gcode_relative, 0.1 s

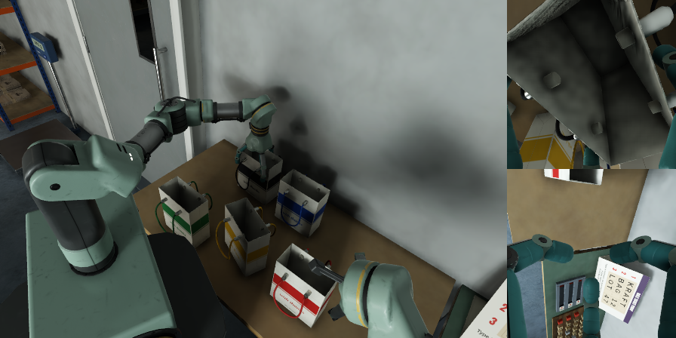R 441 -198 1218, 44 25 -86, 90 -6 44, 40, tips 0 -28 132, 24 14 132, -24 14 132. L 554 407 1011, 0 -1 -100, 96 30 0, 130, tips 0 73 147, 63 -37 147, -63 -37 147. Base. Camera 91 -340 1801, 38 63 -68, 88 -47 6

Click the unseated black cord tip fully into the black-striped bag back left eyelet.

T1 G91 G1 X0.0 Y0.0 Z0.0 A0.0 B0.0 C0.0 S40.0
T2 G91 G1 X-0.3 Y-0.6 Z21.0 A0.0 B0.0 C-0.5 S130.2
